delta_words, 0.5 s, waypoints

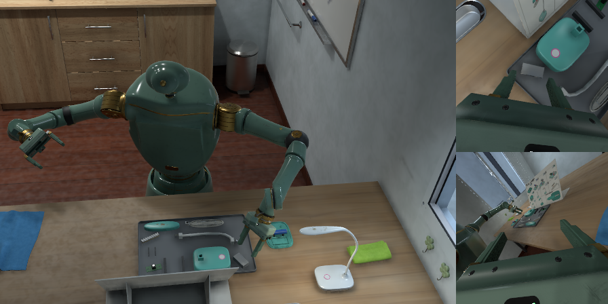R -633 1301 1527, 78 7 -62, -59 40 -70, 110. L 137 1426 1197, -38 86 -34, -65 1 76, 63. Base. Camera 1494, 3 63 77, 100 -5 0

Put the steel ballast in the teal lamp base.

R right 0 L left 20 down 43 near 14 tipaway 1 B500500500
